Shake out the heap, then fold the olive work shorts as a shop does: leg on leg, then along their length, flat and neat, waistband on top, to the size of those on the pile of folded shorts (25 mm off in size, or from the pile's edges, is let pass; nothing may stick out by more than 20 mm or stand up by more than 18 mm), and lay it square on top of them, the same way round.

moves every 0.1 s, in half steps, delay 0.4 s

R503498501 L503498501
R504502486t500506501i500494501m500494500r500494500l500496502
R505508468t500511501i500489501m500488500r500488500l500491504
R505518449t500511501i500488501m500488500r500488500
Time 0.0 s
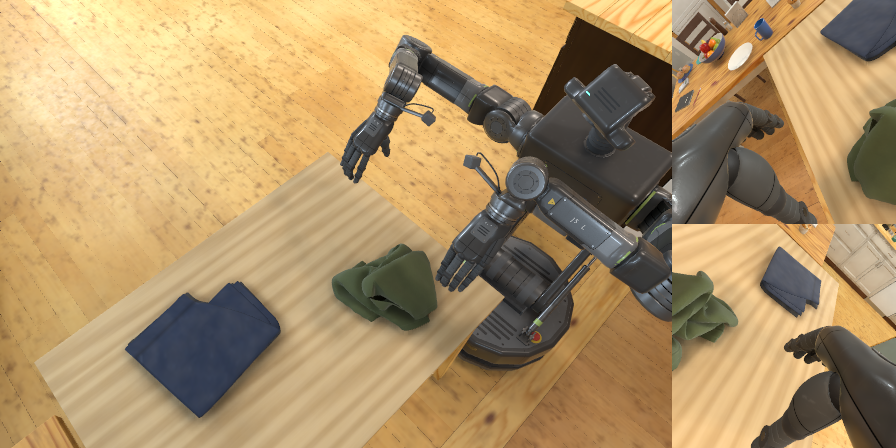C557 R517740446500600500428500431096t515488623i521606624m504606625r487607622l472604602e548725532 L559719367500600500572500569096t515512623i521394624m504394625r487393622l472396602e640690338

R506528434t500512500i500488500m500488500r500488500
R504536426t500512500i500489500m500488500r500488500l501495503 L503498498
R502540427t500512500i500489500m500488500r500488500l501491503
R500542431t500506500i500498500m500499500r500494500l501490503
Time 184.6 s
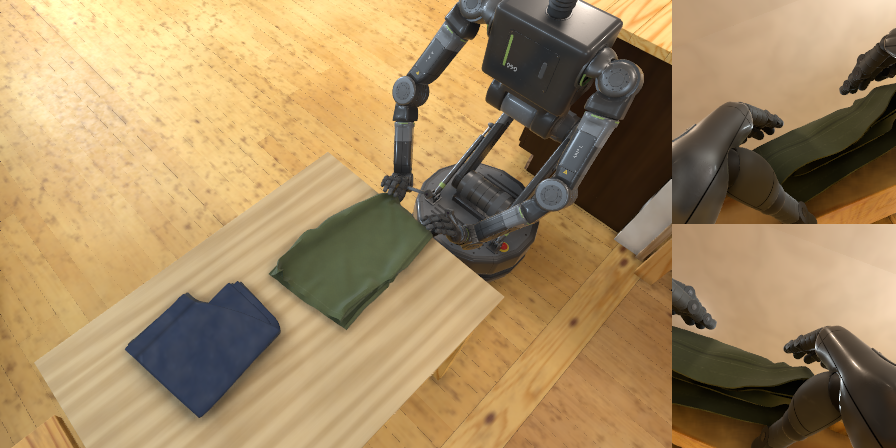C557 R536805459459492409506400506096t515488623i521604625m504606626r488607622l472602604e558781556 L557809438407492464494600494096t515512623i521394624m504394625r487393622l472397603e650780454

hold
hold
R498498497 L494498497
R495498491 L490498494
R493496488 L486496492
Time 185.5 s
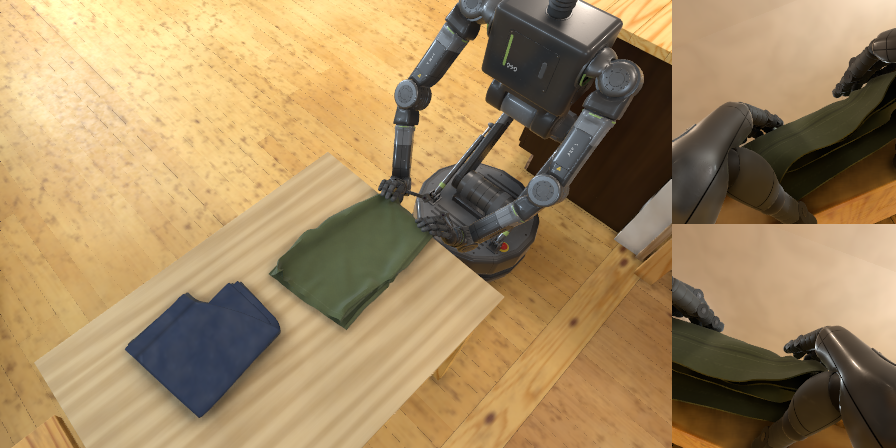C557 R535805456459492409506400506096t515488623i521604625m504606626r488607622l472602604e559780553 L554809436407492463494600494096t515512623i521394624m504394625r487393622l472397603e646780456

R498484501 L508484502
R501484506 L513482506t500498501
R505484509 L515484510
R509488511t499503501 L517488513
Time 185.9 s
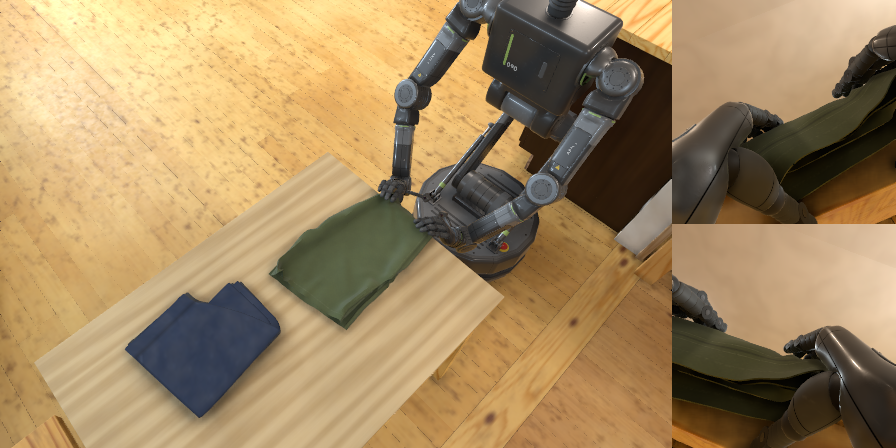C557 R535805456459494409505400505096t516486623i521604625m504606626r488607622l472602604e558780553 L553808436407492463494600494096t515514622i521394624m504394625r487393622l472397603e646779455

R511490515t500501500 L518490515
R509494516 L517492513
R509496511 L512494509
L506496506
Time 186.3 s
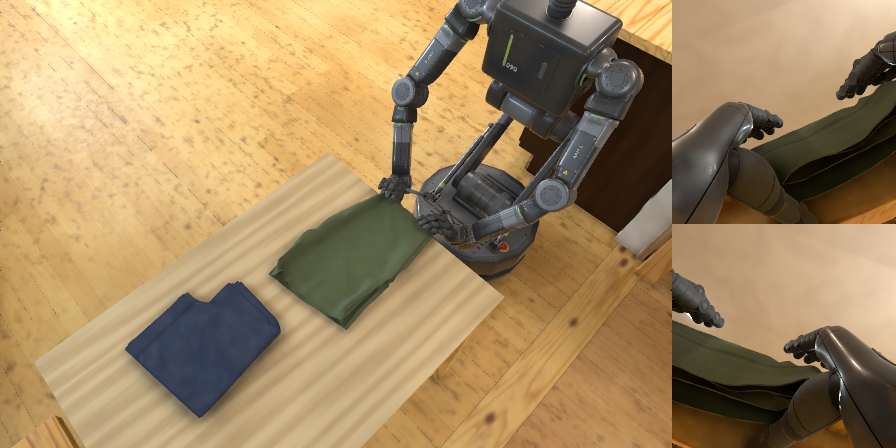C557 R535802457459492409506400506096t515488623i521604625m504606626r488607622l472602604e556780556 L556805437407492463494600494096t515512623i521394624m504394625r487393622l472397603e652778450

hold
hold
hold
hold
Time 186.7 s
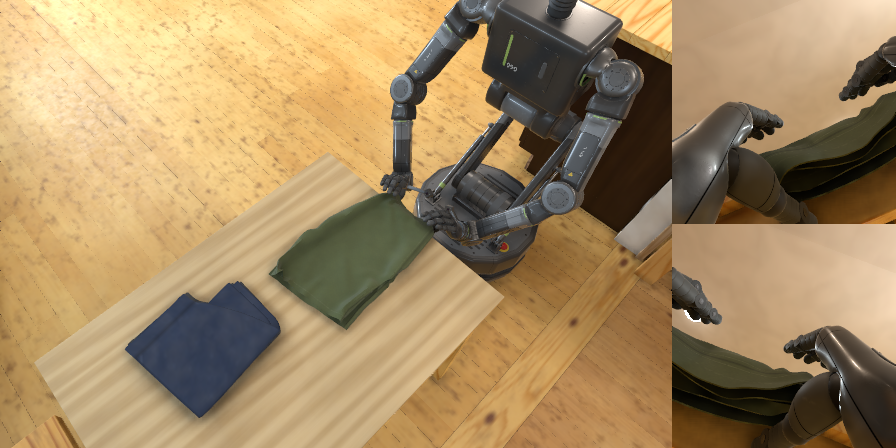C557 R537802459459492409506400506096t515488623i521604625m504606626r488607622l472602603e555780559 L558804439407492463494600494096t515512623i521394624m504394625r487393622l472397603e655778449

R501496502 L503496501
L504496502
R501496502
L501498502
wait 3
